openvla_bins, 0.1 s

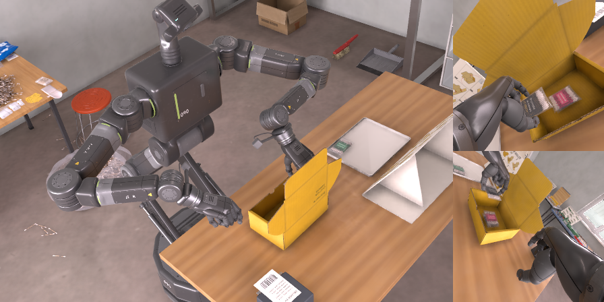R 3 212 1590, 29 72 63, 95 -15 -26, 39, tips 15 9 124, 15 84 125, 6 44 74, -10 40 66, -22 39 59. L 235 90 1742, 12 73 68, -69 -42 58, 33, tips 14 -14 124, 14 -79 125, 6 -45 63, -10 -42 56, -22 -41 51. Base. Camera 1381, -11 -74 -66

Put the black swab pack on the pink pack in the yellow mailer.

128 128 128 128 128 128 104 128 128 128 128 128 128 128 128 128 128 128 128 128 128 128 121 140 123 128 127 127 47 128 128 128 128 128 128 128 128 128 128 128 128 128 128 128 128 128 128
